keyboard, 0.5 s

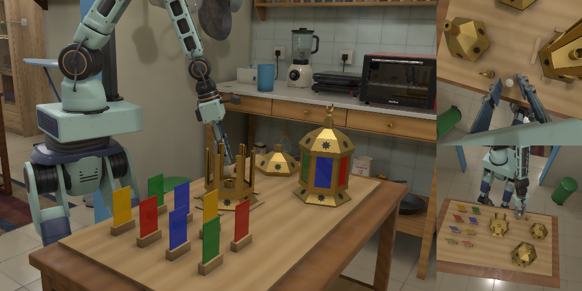R 32 396 1266, 29 96 -3, -11 0 -99, 41. Camera 480, 1 28 96, 100 -2 0

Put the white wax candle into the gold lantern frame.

> f3 x40
